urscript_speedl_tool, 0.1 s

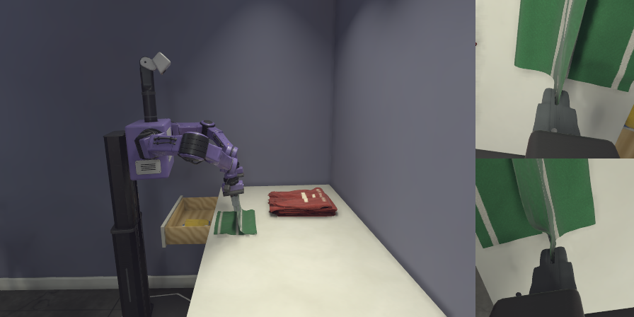R -23 525 1365, 14 99 5, 99 -14 -3, 2. L -18 526 1632, 14 99 -5, -99 14 1, 2. Base. Camera 1456, -1 21 98, 100 3 0

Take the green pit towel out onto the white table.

speedl(in_tool([-0.006, -0.101, 0.063, -0.17, -0.02, -0.01]), a=5) # right
rq_move(255) # right
speedl(in_tool([-0.010, 0.104, 0.061, 0.20, 0.01, 0.01]), a=5) # left
rq_move(255) # left
set_base([0.000, 0.000, 0.00])
